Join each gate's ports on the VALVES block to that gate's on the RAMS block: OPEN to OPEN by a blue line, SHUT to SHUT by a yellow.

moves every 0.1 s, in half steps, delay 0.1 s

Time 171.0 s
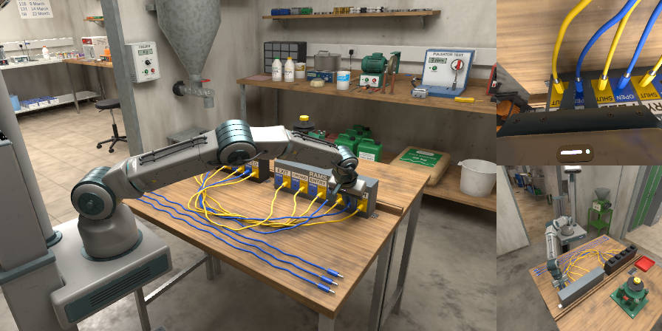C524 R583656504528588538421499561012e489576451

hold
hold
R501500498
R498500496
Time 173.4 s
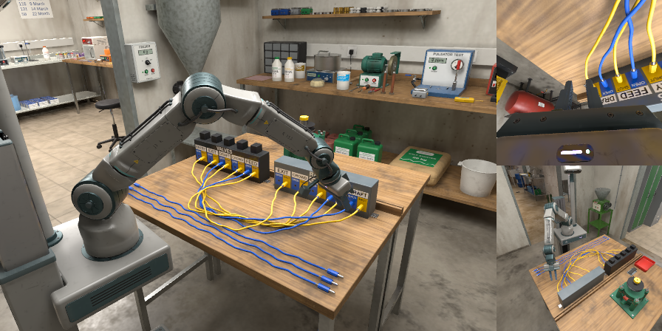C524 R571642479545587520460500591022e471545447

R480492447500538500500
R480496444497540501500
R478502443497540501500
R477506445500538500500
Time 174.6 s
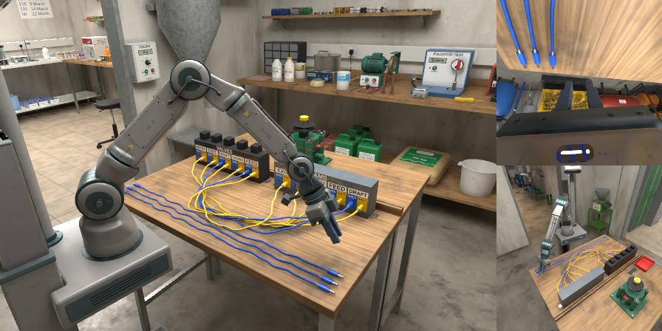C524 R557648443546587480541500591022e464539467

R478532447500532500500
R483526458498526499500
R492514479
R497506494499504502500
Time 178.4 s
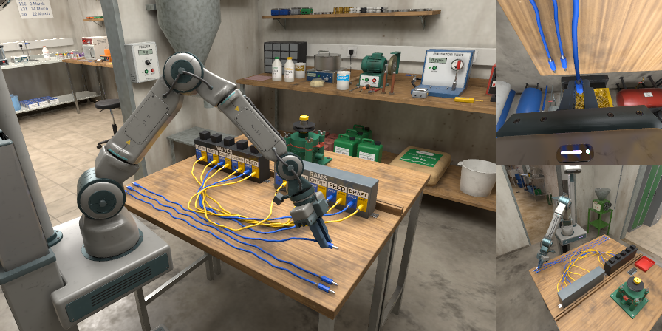C524 R547642436542586472556500583012e459536471

R470400538500476500500
R468410546502468501500
R467422552502464501500
R469436553500462500500
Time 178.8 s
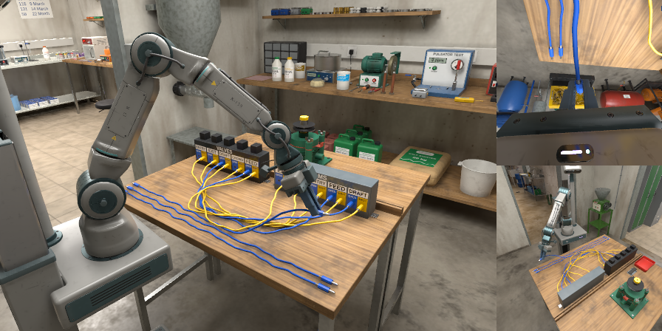C524 R541622444546587480539500592012e443523465

R468446555500462500500
R470450554500460500500
R470452554502460501500
R470454554502460501500
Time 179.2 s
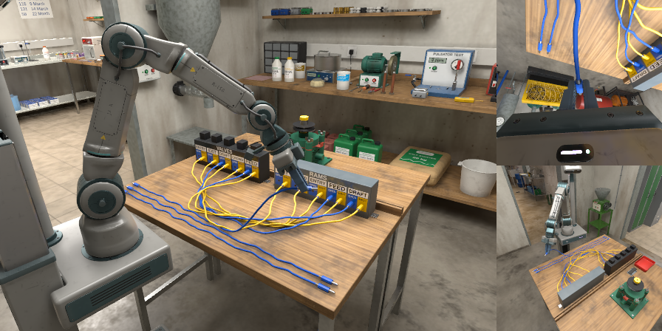C524 R535610455550586493512500599012e430517458

R470458559500460500500
R470466563500460500500
R469476568500462500500
R469490577502462501500
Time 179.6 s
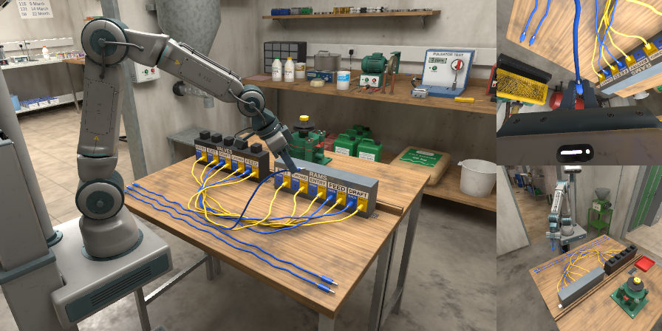C524 R528602468550586508484500599012e421514454

R469506584502462501500
R470528591500462500500
R470544594500464500500
R474558596500470500500
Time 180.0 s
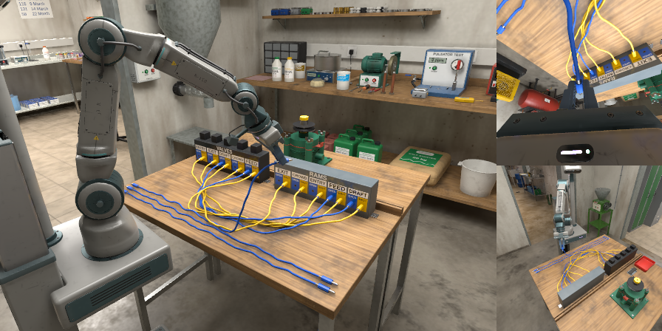C524 R522605485546587520458500591012e419513454

R477566591502474501500
R479572587502476501500
R481572584500476500500
R481574584500478500500
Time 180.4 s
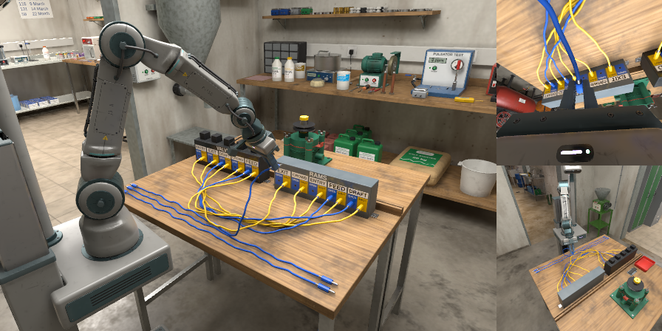C524 R517619504541587529442500582012e426515459

R480574586500478500500
R480574586500478500500
R483572585500478500500
R486572582502480501500
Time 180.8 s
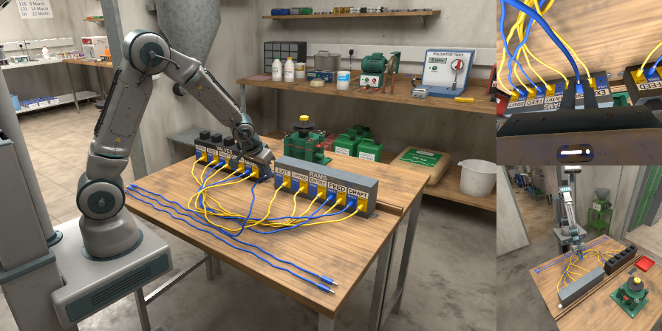C524 R513634522536587535430500571012e438521466

R493570579502482501500
R505568570501486498500
R516562560501492498500
R524554546
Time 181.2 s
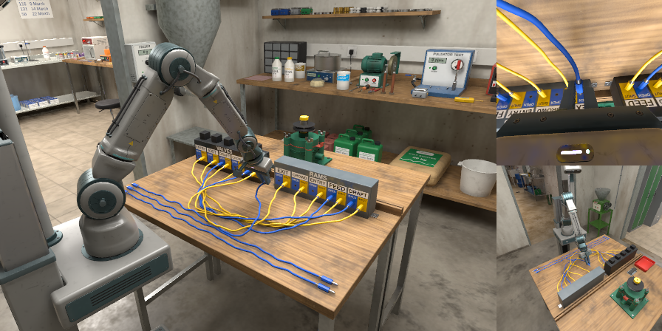C524 R513649538531587539422500563012e450530474

R525542536
R518524520
hold
hold
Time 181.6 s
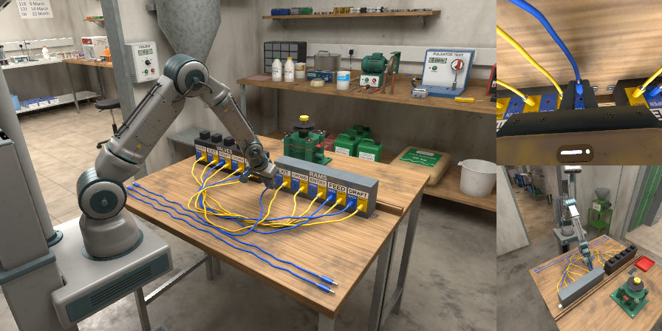C524 R517656544531587539422500562012e457538481

R498498499
hold
R501500503
R508498510499500502500
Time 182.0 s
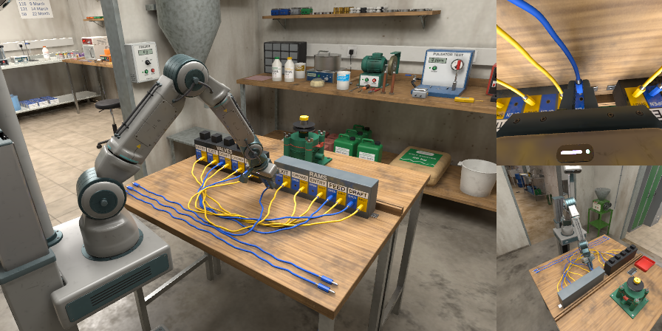C524 R517656544531586539422500562012e457538481

R514496520496500502500
R516496521
R512498519
R512500514
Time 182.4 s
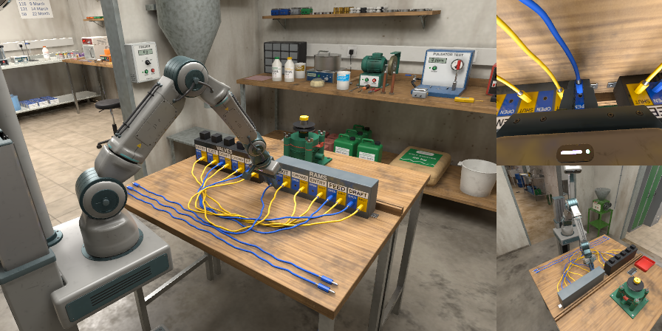C524 R519656547530588538422500562012e456540485

R512500514
R513500517
R515500518
R520500526504500498500
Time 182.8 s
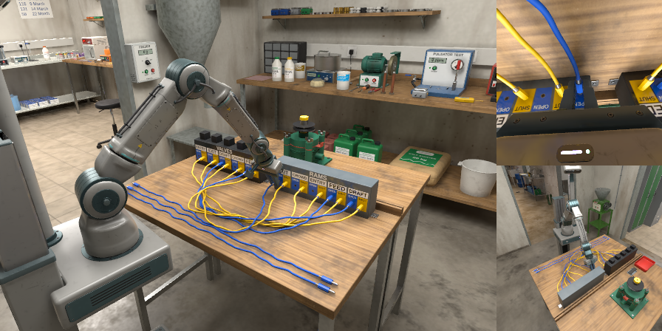C524 R522656550530588537422500562012e457541487

R521502527
R521498524501500498500
R517498519
R507498509
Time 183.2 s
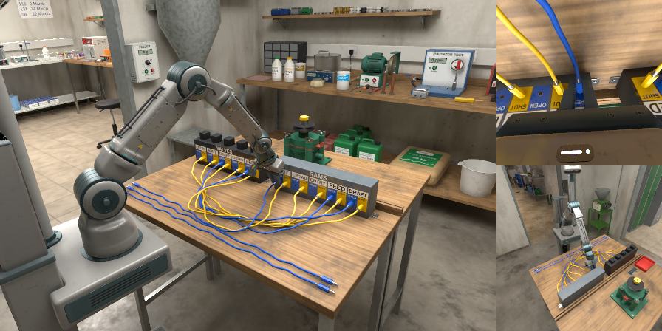C524 R523656552528589536422500562012e457544490

R502498501
hold
hold
R501498503
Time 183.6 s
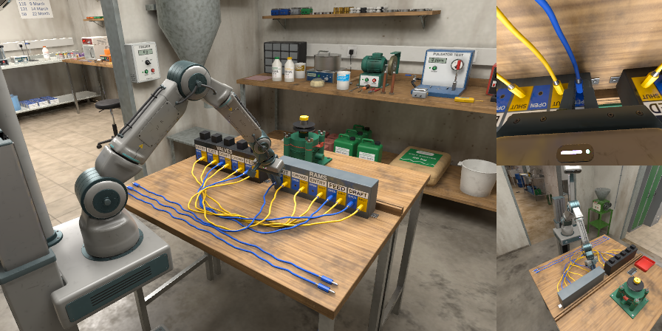C524 R523656552530588537422500562012e457543489

R500498500
R498498499
hold
hold
R498498499500500500510
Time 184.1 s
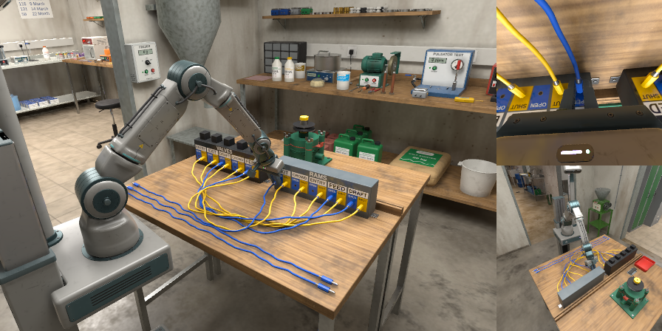C524 R523656552530588538422500562012e457543489

hold
hold
hold
R493488491
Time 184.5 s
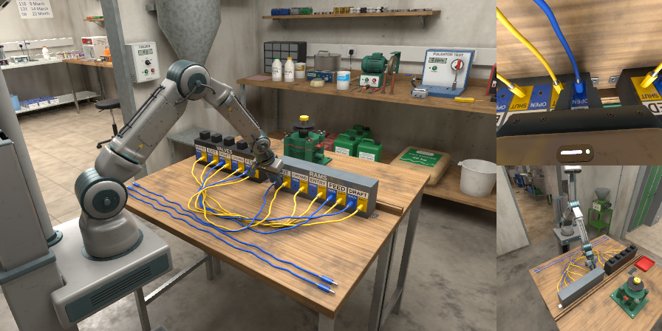C524 R523656552530588538422500562022e457543489

R482468480
R460448474503496499500
R437442477503490499500
R417450491503482499500
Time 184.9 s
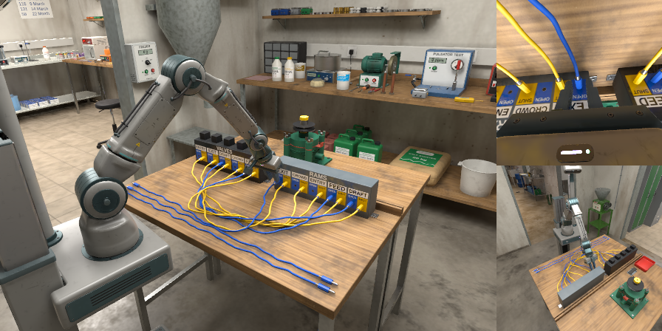C524 R519650549530587539421500562022e454537484

R403462508501476498500
R394474519500472500500
R389478523499470502500
R387482522499468502500
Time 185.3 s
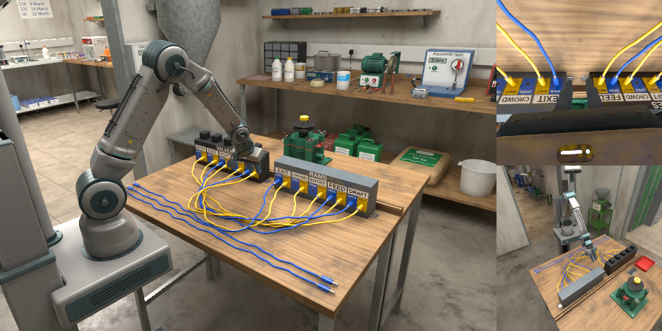C524 R500642549525586544413500549022e445528477

R387486522500464500500
R389488523500462500500
R392492522500462500500
R395494521499460502500
